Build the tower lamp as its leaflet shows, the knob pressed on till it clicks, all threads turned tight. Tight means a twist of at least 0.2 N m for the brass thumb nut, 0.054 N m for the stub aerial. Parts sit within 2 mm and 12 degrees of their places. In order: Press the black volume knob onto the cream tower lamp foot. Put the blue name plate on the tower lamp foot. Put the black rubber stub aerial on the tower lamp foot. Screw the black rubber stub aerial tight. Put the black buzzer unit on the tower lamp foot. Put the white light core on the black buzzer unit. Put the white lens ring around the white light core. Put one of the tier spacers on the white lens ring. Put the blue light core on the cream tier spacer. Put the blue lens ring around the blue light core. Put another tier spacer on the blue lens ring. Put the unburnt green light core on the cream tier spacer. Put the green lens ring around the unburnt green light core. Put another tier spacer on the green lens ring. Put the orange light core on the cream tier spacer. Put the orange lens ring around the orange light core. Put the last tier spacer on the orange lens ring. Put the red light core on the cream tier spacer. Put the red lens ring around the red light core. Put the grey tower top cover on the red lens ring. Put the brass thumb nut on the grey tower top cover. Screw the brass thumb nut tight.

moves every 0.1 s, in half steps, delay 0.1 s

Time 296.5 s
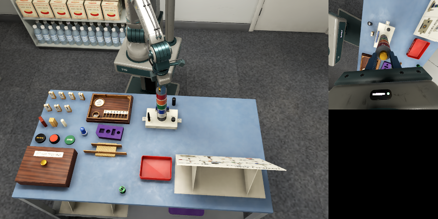C557 R494738429500600500549500413037e462651505

R500500500499388499500
R499500499500388500500
R500500500500386500500
R500500500500386500500
R499500501500410500463
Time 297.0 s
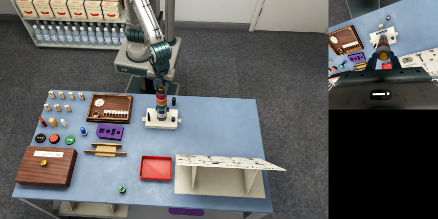C557 R494738428500600500600500494037e460651505

R500502500500454500500e490502496
hold
hold
R500502500500524500500
R500502500500568500500
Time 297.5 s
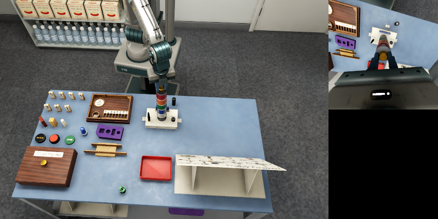C557 R494738429500600500597500524025e459651505

R500502500500600500500
R500502500500614500500
R499502499500616500500
R499502499500616500500
R497502500500616500500
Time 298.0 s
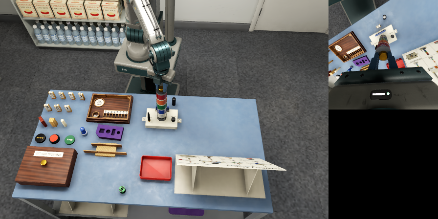C557 R494738429500600500580500440025e461651505

R497502500500614500500
R497502500500614500500
R497500500500614500500
R497500500500616500500
R497500500500616500500
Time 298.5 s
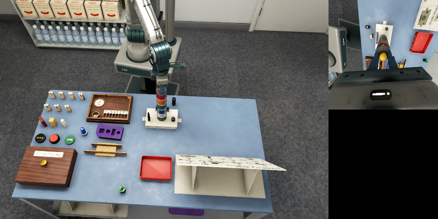C557 R494738428501600500492500400025e462651506

R497500503501614501500
R497500503501614501500
R497500503501614501500
R497500503500614500500
R497500503500614500500
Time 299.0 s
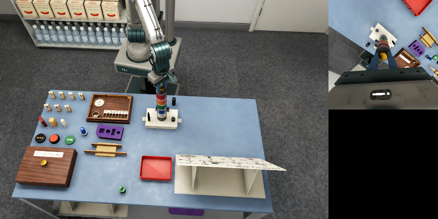C557 R494738428500600500412500453025e464651507

R497500503501616501500
R497500503503616500500
R499500504501614499500
R499500504500614500500
R500500503500614500500
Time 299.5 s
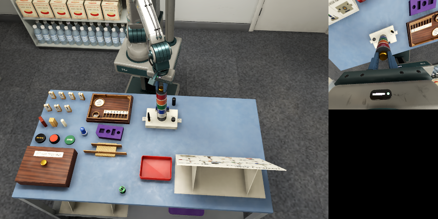C557 R493738428500600500413500549025e465651507

R500500503500614500500
R500500503500614500500
R500500503501614499500
R500500503501614499500
R500500503500614500500
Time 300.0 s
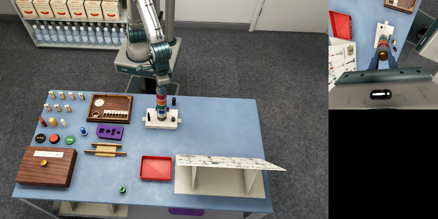C557 R493738428500600500496500600025e466651507

R500500500500614500500
R500500500500614500500
R500500500500614500500
R500500500500590500500
R500500500500546500500
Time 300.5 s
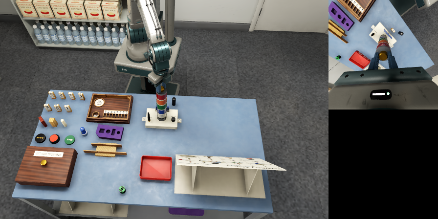C557 R493738429500600500582500558025e467650508

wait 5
R500502500
hold
hold
R500502500500500500512
hold
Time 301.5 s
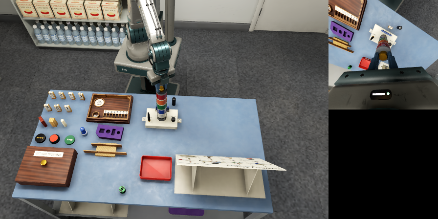C557 R493738429500600500588500548026e467650508

hold
hold
R500498500500476500500
R500498500500434500500
R500500500500400500500
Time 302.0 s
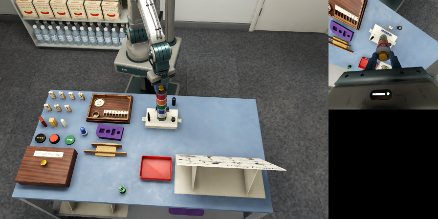C557 R494738429500600500582500558037e467651508

R500500500500388500500
R500500500500386500500
R499500499500388500500
R500500500500388500500
R500500500500388500500
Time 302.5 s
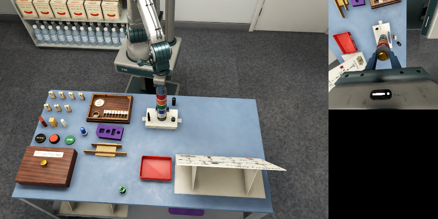C557 R493738428500600500497500600037e466651507

R500500500500386500500
R499500501500386500500
R500500500500386500500
R500500500500388500500
R500500500500388500500
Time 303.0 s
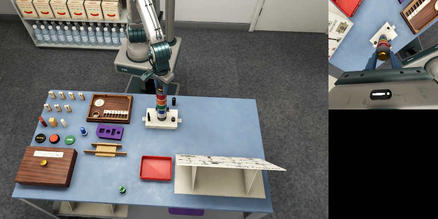C557 R494738429500600500414501551037e465651507

R500500500500386500500
R499500501500386500500
R500500500500386500500
R500500500500388500500
R500500500500388500500
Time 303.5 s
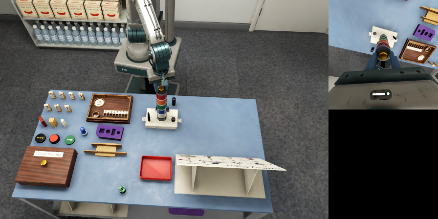C557 R494739429501600500411501454037e464651506

R500500500500386500500
R500500500500386500500
R500500500500388500500
R499500501500388500500
R497500500500386500500
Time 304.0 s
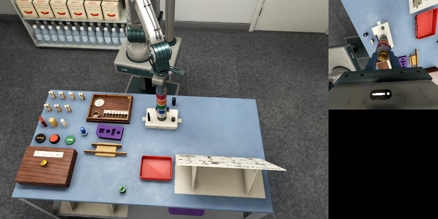C557 R494739429500600500490500400037e463651506

R500500500500386500500
R500500500499388499500
R500500500499388499500
R500500500500386500500
R500500500500386500500
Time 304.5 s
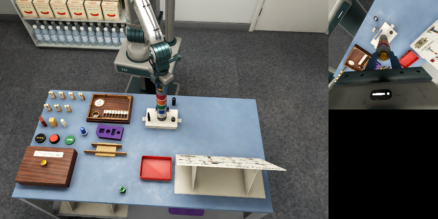C557 R493738429500600500579500439037e461651505

R500500500500386500500
R499498501499388499500
R500500500500412500463
R500502500500454500500
R500502500500486500500
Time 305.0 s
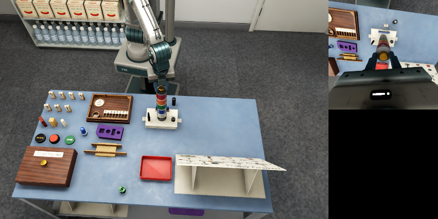C557 R494738429500600500597500523025e460651505

hold
R500502500500526500500
R500502500500568500500
R500502500500602500500
R500502500500614500500
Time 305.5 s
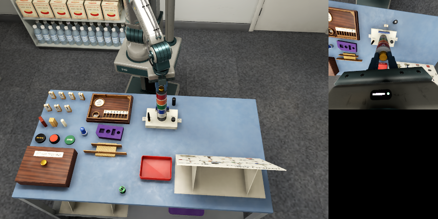C557 R494738429500600500600500496025e460651505

R499502499500616500500
R499502499500616500500
R497502500500616500500
R497502500500616500500
R497502500500614500500
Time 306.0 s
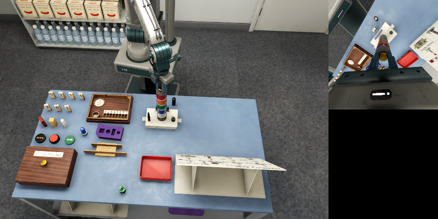C557 R494739429500600500549500413025e462651506

R497502500500614500500
R497502500500614500500
R497500500500616500500
R497500503500616500500
R497500503501614501500
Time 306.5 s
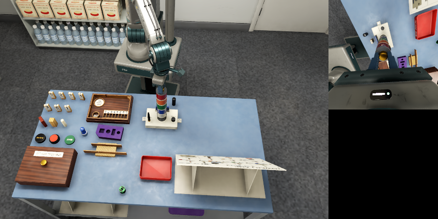C557 R494739428500600500453500412025e463651506

R497500503501614501500
R497500503501616501500
R497500503500616500500
R497500503500614500500
R497500503500614500500
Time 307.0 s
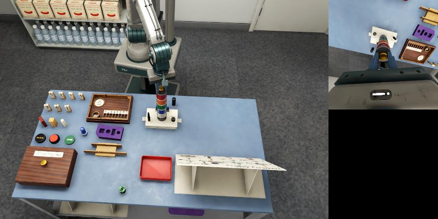C557 R494739428500600499400500493025e465651507

R499500504501614499500
R500500503501616499500
R500500503501616499500
R499500501501614501500
R499500501501614501500
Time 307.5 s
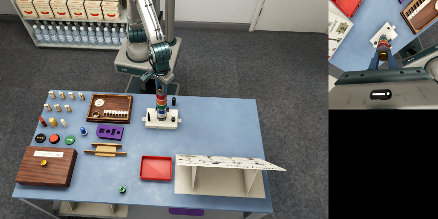C557 R493739428500600500441501581025e466651507

R499500501500614500500
R500500503500616500500
R500500503500594500500
R499500501500550500500
R499500501
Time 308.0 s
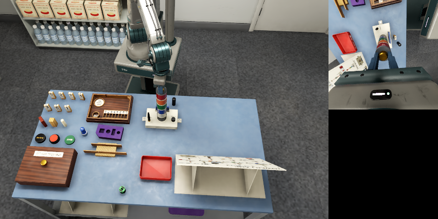C557 R494739428500600500526500597025e467651507

hold
hold
R500500500500544500500
R500500500500586500500
R500500500500610500500
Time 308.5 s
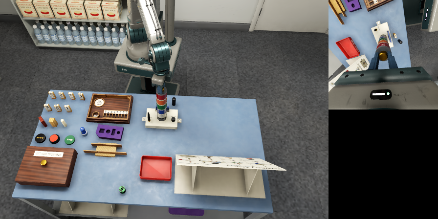C557 R494739428500600500546500589025e467651507

R499500501500606500500
R499500501500570500500
hold
hold
hold
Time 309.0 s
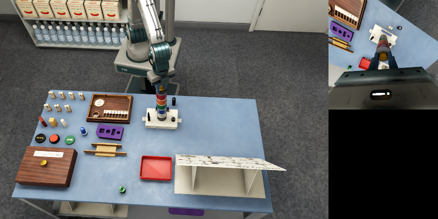C557 R493739429500600500588500548025e468651508

R501500499500502500512
hold
R500500500
hold
R499498501500478500500
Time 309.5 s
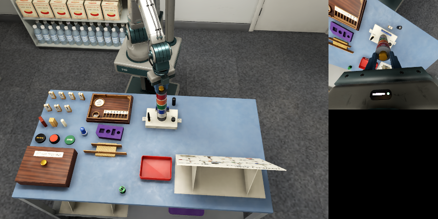C557 R494739429500600500588500548037e468651508

R500500500500440500500
R500500500500410500500
R500500500500400500500
R500500500500422500500
R499500499500460500500
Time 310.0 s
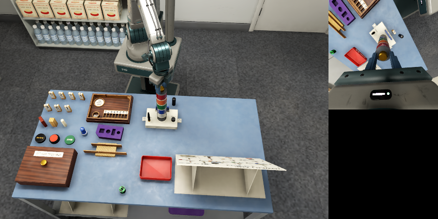C557 R494739429500600500544500590037e467651508

R500500500500488500500
hold
R500500500500500500463
hold
hold
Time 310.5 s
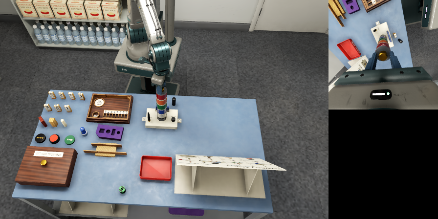C557 R494739428500600500535500594025e467651507

hold
R499500501500520500500
R499500501500556500500
R500500500500584500500
R500500500500594500500
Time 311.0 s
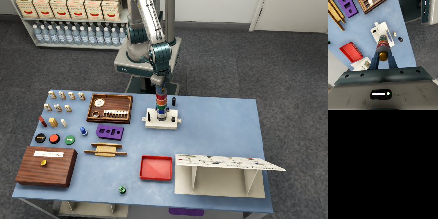C557 R493739429500600500556500583025e467651508

R500500500500576500500
R500500500500540500500
hold
R500500500500502500500
hold
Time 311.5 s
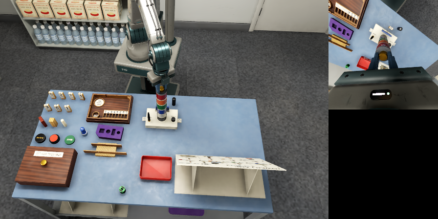C557 R494739429500600500585500553025e468651508

hold
R500500500500500500512
hold
hold
hold
R500500500500476500500
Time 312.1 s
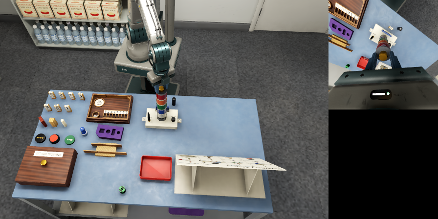C557 R494739429500600500585500553037e468651508

R500500500500432500500
R499498501500396500500
R499498501500384500500
R500500500500382500500
R500500500500382500500
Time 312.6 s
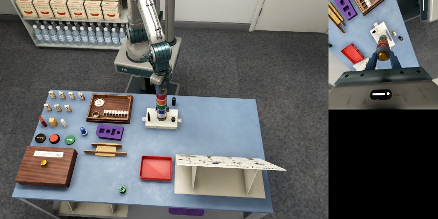C557 R493739429500600500529500596037e467651507

R499500499500382500500
R500500500501384499500
R500500500501384499500
R500500500500382500500
R499500501500382500500
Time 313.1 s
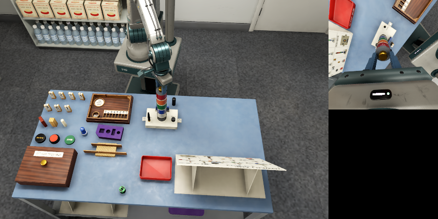C557 R493739428500600500432500573037e466651507

R500500500500382500500
R500500500500384500500
R500500500500384500500
R500500500500382500500
R499500499500382500500
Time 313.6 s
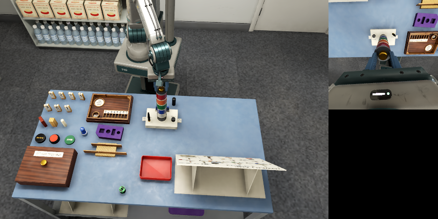C557 R494739429500600500402500479037e464651506

R500500500500408500500
R500500500500452500500
R500500500
hold
R499500501500500500463
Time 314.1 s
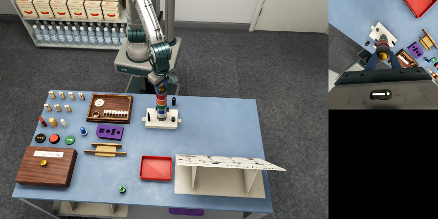C557 R493739428500600500427500432037e464651506

hold
R500500500
hold
R500500500500524500500
R500500500500566500500
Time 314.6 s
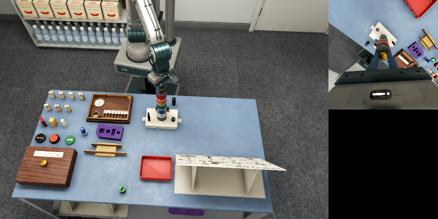C557 R493739429500600500423500436025e464651506

R500500500500600500500
R500500500500610500500
R500500500500612500500
R500500500500612500500
R500500500500614500500
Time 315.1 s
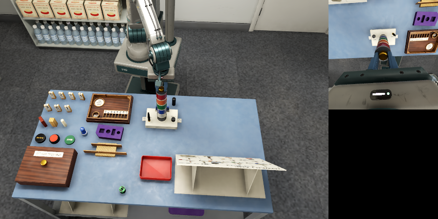C557 R494739429500600500402500522026e465651507

R499498501500612500500
R499498501500612500500
R499500501500614500500
R497500500500614500500
R497500500500612500500
